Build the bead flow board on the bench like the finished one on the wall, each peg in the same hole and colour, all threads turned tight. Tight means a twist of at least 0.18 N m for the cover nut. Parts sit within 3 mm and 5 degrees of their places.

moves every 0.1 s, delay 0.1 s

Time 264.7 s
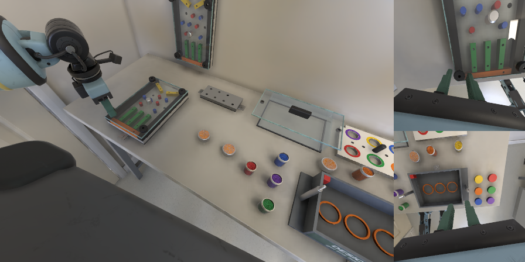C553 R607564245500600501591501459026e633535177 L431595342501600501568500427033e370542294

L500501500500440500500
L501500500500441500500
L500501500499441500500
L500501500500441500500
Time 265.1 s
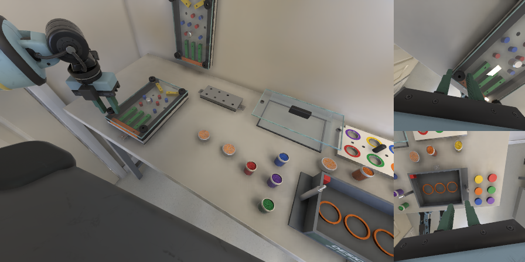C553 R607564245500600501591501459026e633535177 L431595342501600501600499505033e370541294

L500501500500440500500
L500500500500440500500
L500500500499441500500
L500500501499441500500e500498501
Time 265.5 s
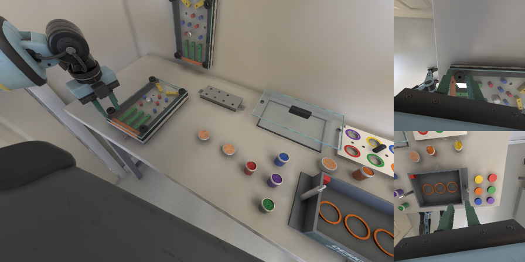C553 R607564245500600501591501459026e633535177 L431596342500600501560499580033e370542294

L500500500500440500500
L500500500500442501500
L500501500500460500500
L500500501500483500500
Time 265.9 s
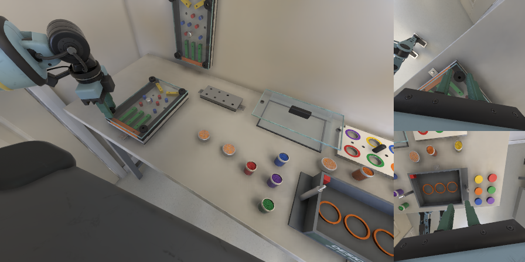C553 R607564245500600501591501459026e633535177 L431596342500600501480499598033e370542295

L500500500
hold
L500500500500501500482
hold
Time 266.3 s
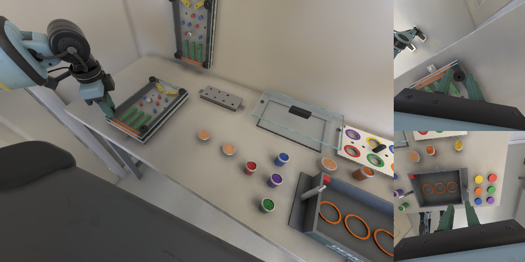C553 R607564245500600501591501459026e633535177 L431596342500600501473499596033e370542295

hold
L500500500
L500500500500501500500
L500500500500519500500
L500500500500543500500
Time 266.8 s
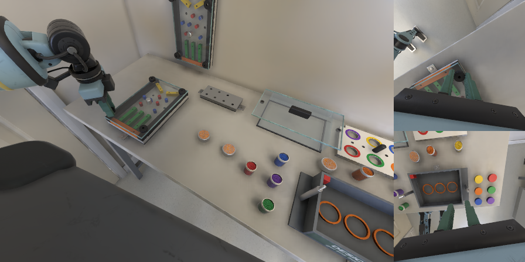C553 R607564245500600501591501459026e633535177 L431596342500600501474499597024e370542295

L500500500500556500500
L500500500500559500500e499497500
L500500500500560500500
L500500500500560500500
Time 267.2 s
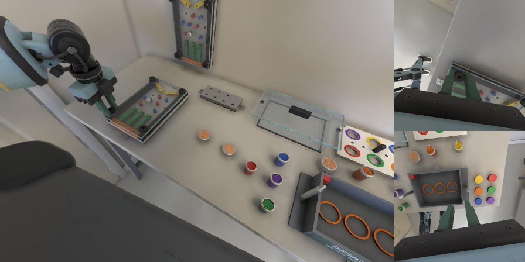C553 R607564245500600501591501459026e633535177 L431596342500600501545499589024e370542295

L500500500500560500500
L500500500500560500500
L500500500500560500500
L500500500500559500500
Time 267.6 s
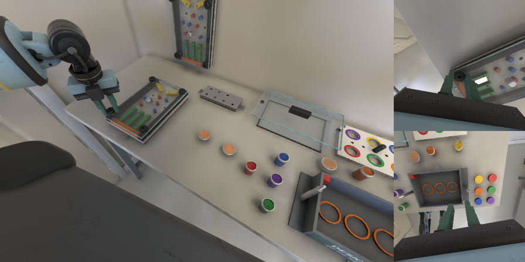C553 R607564245500600501591501459026e633535177 L431596342500600501595500532024e370542295

L500500500500559500500
L500500500500560500500e499497500
L500500500500560500500
L500500500500560500500
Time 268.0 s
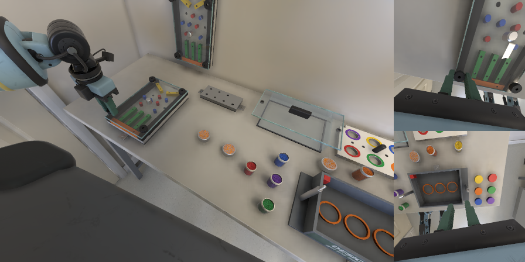C553 R607564245500600501591501459026e633535177 L431596342500600501579501439024e370542295

L500500500500559500500
L500500500500559500500
L500500500500560500500
L500500500500560500500
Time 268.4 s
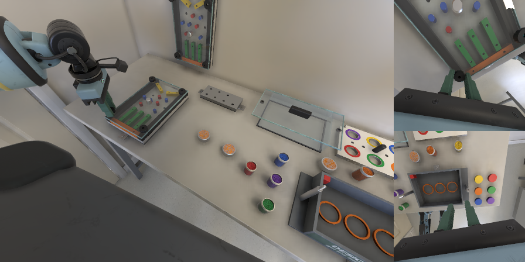C553 R607564245500600501591501459026e633535177 L431596342500600501515501401024e370542295

L500500500500560500500e499497500
L500500500500560500500
L500500500500559500500
L500500500500559500500
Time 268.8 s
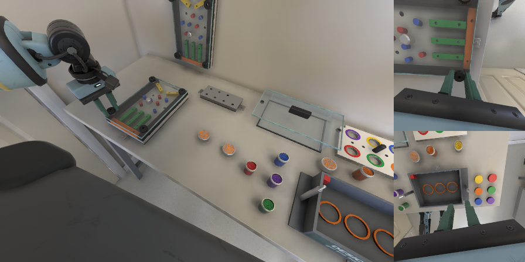C553 R607564245500600501591501459026e633535177 L431596342500600501425501433024e370541295

L500500500500560500500
L500500500500560500500
L500500500500560500500
L500500500500558500500
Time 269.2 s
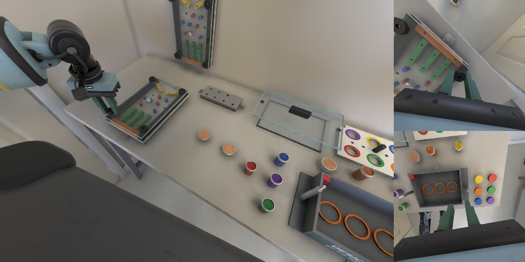C553 R607564245500600501591501459026e633535177 L431596342500600501401500515024e370542295

L500500500500540500500
L500500500500517500500
hold
hold
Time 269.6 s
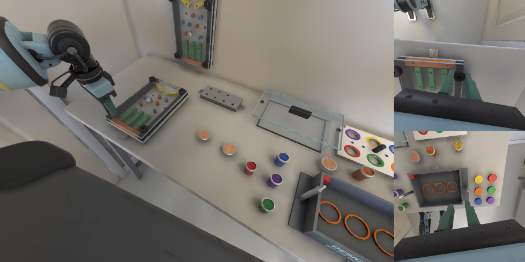C553 R607564245500600501591501459026e633535177 L431596342500600501425500566024e370542295

L500500500500500500510
L500500500500500500509
hold
hold
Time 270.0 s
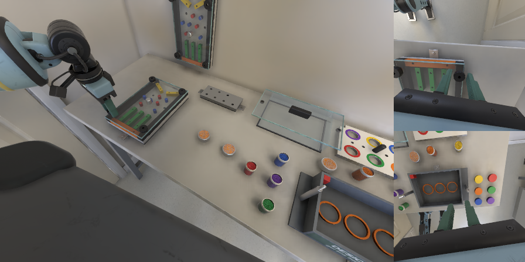C553 R607564245500600501591501459026e633535177 L431596342500600501425500567033e370542295

L500500500500498500500
L500500500500480500500e500496501
L500500500500457500500
L500499500500444500500
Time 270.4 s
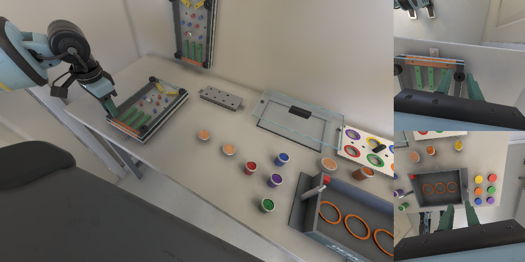C553 R607564245500600501591501459026e633535177 L431596342500600500418500558033e370542295

L500500500500441500500
L500500500500440500500
L500501500500440500500
L500500500500441500500
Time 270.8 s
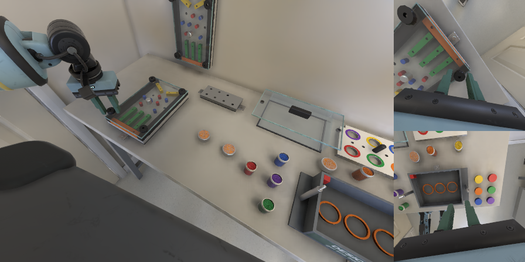C553 R607564245500600501591501459026e633535177 L431596342500600501403500477033e370542295

L500500500500441500500
L500500500500440500500e500497501
L500500500500440500500
L500499500500440500500
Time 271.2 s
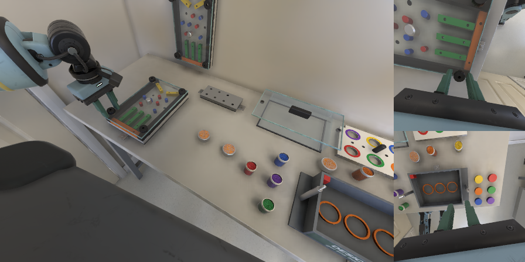C553 R607564245500600501591501459026e633535177 L431596342500600501456501410033e370542295

L500500500500440500500
L500500500500441500500
L500501500500441500500
L500500500500440500500
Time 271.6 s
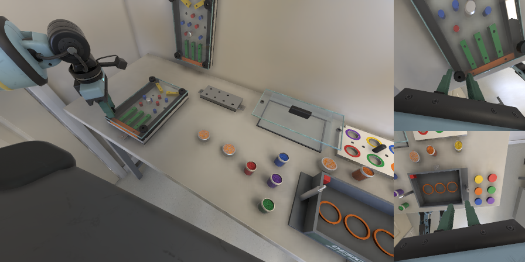C553 R607564245500600501591501459026e633535177 L431596342500600501541500409033e370542295

L500500500500440500500
L500500500500440500500e499497500
L500500500500441500500
L500499500500441500500
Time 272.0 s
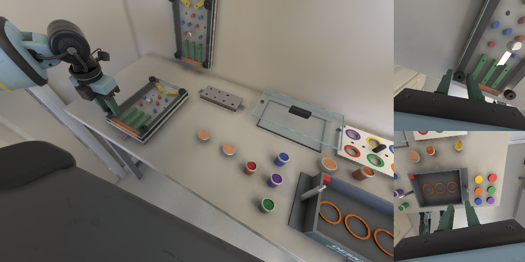C553 R607564245500600501591501459026e633535177 L431596342500600501596500473033e370542295

L500500500500440500500
L500500500500440500500
L500500500500440500500
L500500500500441500500
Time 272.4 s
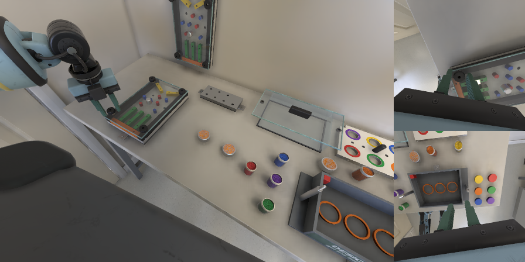C553 R607564245500600501591501459026e633535177 L431596342501600501582499557033e370542295

L500501500499441500500
L500500500499440500500e500497501
L500500500500442500500
L500499500500460500500
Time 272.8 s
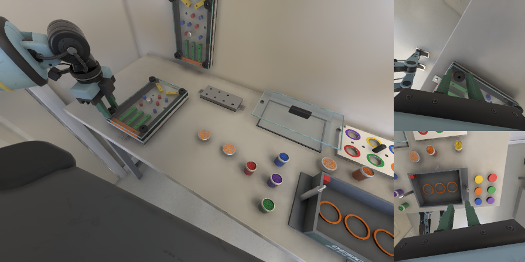C553 R607564245500600501591501459026e633535177 L431596342500600500509500600033e370542295

L500501499500483500500
L500500500
hold
hold
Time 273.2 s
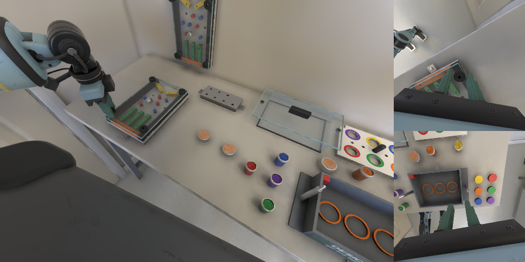C553 R607564245500600501591501459026e633535177 L431596342500600501473499596033e370542295

hold
L500500500500500500483
hold
hold
hold
